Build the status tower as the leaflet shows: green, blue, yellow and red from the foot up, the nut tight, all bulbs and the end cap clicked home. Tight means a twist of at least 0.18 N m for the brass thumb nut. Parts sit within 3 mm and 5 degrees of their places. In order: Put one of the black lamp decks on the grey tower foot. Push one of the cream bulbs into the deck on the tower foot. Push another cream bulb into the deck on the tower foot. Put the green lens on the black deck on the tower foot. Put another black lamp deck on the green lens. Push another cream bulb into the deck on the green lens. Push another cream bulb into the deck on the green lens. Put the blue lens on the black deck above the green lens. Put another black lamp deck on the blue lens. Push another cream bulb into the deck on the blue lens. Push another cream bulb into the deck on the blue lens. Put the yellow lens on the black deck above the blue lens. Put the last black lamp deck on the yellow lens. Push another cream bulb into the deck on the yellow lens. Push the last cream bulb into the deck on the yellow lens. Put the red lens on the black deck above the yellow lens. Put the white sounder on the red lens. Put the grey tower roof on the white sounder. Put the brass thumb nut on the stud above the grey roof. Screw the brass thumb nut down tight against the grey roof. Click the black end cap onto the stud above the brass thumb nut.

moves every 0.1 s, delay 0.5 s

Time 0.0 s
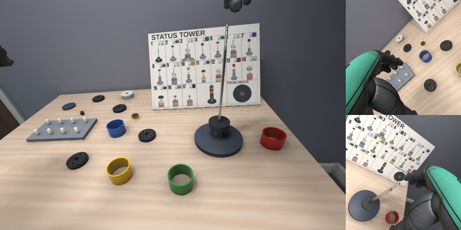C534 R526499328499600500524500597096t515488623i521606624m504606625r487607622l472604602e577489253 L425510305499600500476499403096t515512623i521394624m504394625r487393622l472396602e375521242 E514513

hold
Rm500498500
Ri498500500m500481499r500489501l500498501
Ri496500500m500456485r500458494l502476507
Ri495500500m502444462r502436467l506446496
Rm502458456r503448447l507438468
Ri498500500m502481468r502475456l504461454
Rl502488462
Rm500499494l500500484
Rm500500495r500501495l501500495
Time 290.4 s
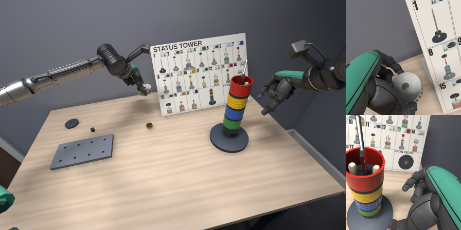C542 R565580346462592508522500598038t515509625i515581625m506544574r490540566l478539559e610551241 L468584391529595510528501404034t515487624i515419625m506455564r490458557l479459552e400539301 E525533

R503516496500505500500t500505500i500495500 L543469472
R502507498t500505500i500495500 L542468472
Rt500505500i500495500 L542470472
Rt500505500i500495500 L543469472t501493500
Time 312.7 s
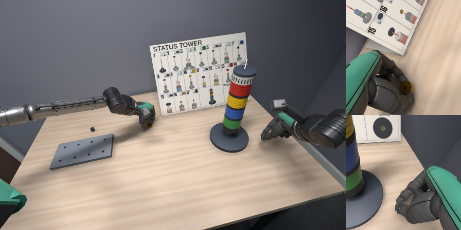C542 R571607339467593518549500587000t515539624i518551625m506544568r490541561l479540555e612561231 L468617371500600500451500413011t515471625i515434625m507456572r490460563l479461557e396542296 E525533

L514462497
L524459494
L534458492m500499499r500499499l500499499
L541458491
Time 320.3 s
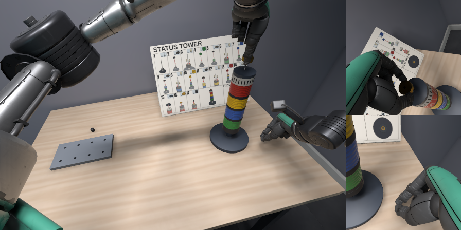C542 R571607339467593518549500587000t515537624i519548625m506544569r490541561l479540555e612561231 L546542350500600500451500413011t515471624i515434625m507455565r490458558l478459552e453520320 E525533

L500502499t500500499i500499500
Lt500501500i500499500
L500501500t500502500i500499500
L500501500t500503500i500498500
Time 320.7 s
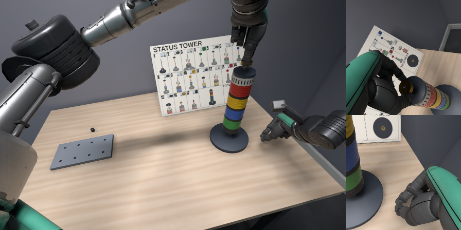C542 R571607339467593518549500587000t515537624i519548625m506544569r490541561l479540555e612561231 L546544350500600500451500413011t515471624i515434625m507455565r490458558l478459552e452522320 E525533

Lt500507500i500495500m500500501r500500501l500500501
Lt500513500i500489500m500501505r500502503l501502503
Lt500514501i500489500m500501507r500503504l500501505
Li500492500m500501507r500501505
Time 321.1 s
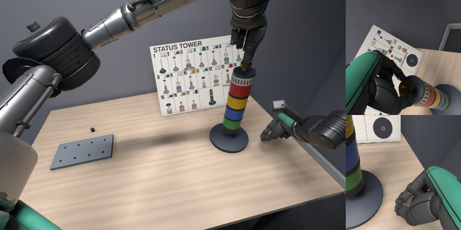C542 R571607339467593518549500587000t515537624i519548625m506544569r490541561l479540555e612561231 L546546350500600500451500413013t515471624i515431625m507455565r490458558l478459552e452522320 E525533

L500500500r500500504l500500503
Lm500500503r500499503
Lr500500502l500500502
Lr500500502l500500502
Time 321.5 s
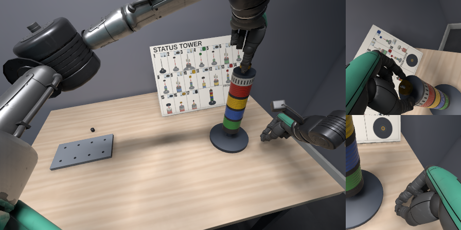C542 R571607339467593518549500587000t515537624i519548625m506544569r490541561l479540555e612561231 L546546350500600500451500413026t515481624i515424626m507456568r490460560l479461554e452523320 E525533

L500500500
hold
hold
R495500502 L497499495
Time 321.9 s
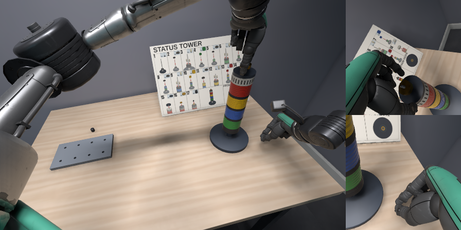C542 R571607339467593518549500587000t515537624i519548625m506544569r490541561l479540555e612561231 L546546350500600500451500413036t515488625i515418626m507457574r490460565l478461558e452523320 E525533

R488500505 L494499490
R479499509 L493499488
R474499511 L494499489
R476499510 L500499490
R483500507 L505500488
R491499503 L505500484i500505500
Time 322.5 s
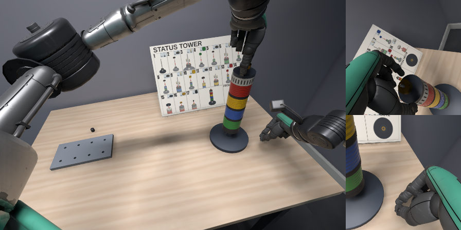C542 R570607340467593518549500587000t515537624i519548625m506544569r490541561l479540555e611561232 L545546349500600500451500413036t515488625i515418626m507457574r490460566l478461560e451523320 E525533

L500499482i501507500
L494499483i501509500
L489500487i500509500
L485500493e486499500
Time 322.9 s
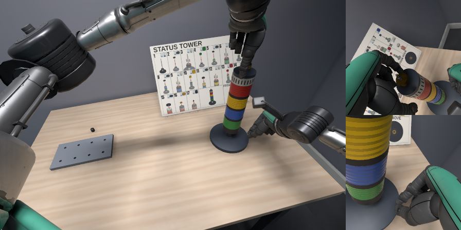C542 R561607344467593518548500587000t515537624i519548625m506544569r490541561l479540555e607563237 L544546345500600500451501413038t514488625i515413625m507457574r490460566l478461560e449523320 E525533

Re501498501 L485500499i499499500e485498499
L487500506i500497500
L490499510499500500500
L495501513
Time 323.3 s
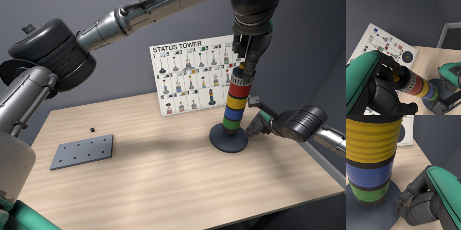C542 R560607344467593518549500587000t515537624i519548625m506544569r490541561l479540555e605564239 L543546339500600501451501413035t515488625i516419625m507457574r490460566l478461560e449523320 E525533

L500500516i500497500
L506500515i499495500
Ri499501500 L511501514i499491500
L516501508i499490500
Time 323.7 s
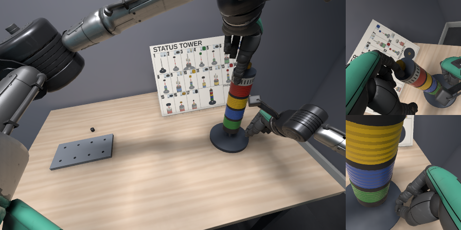C542 R560607344467593518549500587000t515537624i519548625m506544569r490541561l479540555e606563239 L538546339500600501451501413034t515488625i515420625m507457574r490460566l478461560e444523320 E525533

L517501501i500489500
L516501494i501491500
L513500488
Ri500502500 L507499484i502502501
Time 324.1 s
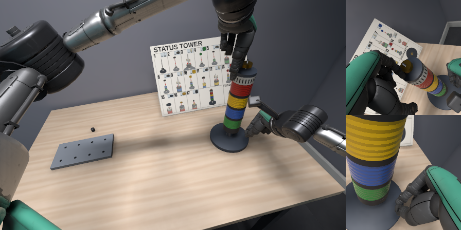C542 R560607344467593518549500587000t515537624i519548625m506544569r490541561l479540555e606563239 L538546345500600500451500413032t515488625i515424625m507457574r490460566l478461560e444523320 E525533

L500498483i501504501
L493499485i501505501
Ri500502500 L489500488i500506500
Ri500502500 L486500494i499505500
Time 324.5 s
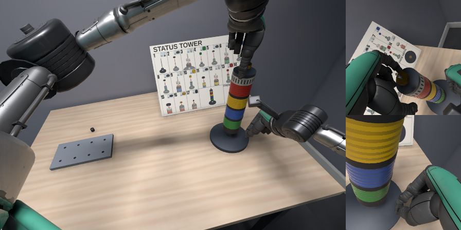C542 R560607344467593518549500587000t514537624i518548625m506544569r490541561l479540555e606563239 L544546344500600499451500413039t515488625i514411625m507457574r490460566l478461560e449523320 E525533

Ri500502500 L485500499i499504500e486498499
Ri500502500 L486500506i499502500
Ri500502500 L490499510i500500499
Ri500502500 L495500514
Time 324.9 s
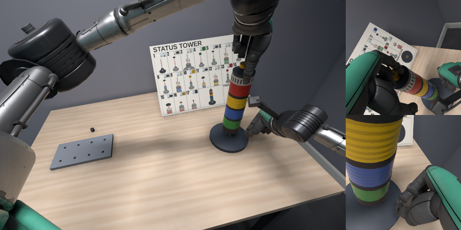C542 R560607344467593518549500587000t514537624i518548625m506544569r490541561l479540555e606563239 L543546339500600500451500413038t515488625i516414626m507457574r490460566l478461560e449523320 E525533

Ri500502500 L501500515
Ri500502500 L506501515i499495500
Ri500502500 L511501513i499491501
Ri500502500 L515502508i499489501
